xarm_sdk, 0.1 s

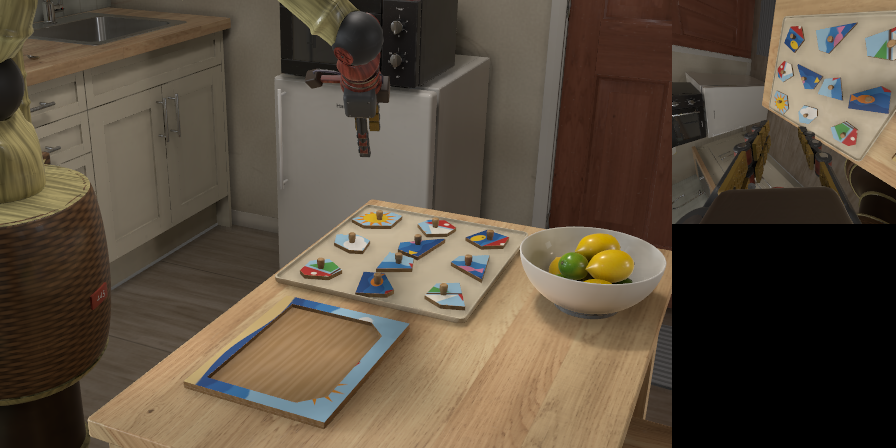R 645 236 276, -5 65 -76, 5 -76 -65, 45. Base. Camera 903 -1303 743, -19 91 -38, 98 20 0
arm.set_servo_cartesian([644.6, 236.2, 276.2, -139.4, 0.2, 4.2])
arm.set_gripper_position(292)
base.move(0.0, 0.0, 0.0)

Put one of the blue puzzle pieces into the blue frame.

arm.set_servo_cartesian([667.8, 256.8, 271.0, -144.1, -9.7, 16.7])
arm.set_gripper_position(164)
base.move(-0.1, 0.3, 0.0)
